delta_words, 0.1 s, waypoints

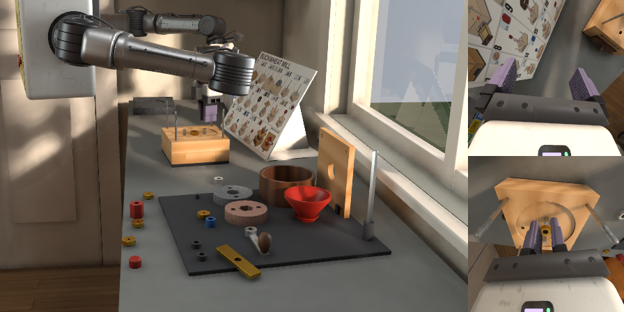R -69 440 1796, 0 100 0, 51 0 -86, 19. L -20 362 2071, 28 88 -39, -81 0 -58, 94. Base. Camera 563, 1 30 95, 100 -2 0

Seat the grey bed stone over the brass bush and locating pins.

R left 1 up 64 near 10 tipaway 0 open 40 L down 1 B500500500
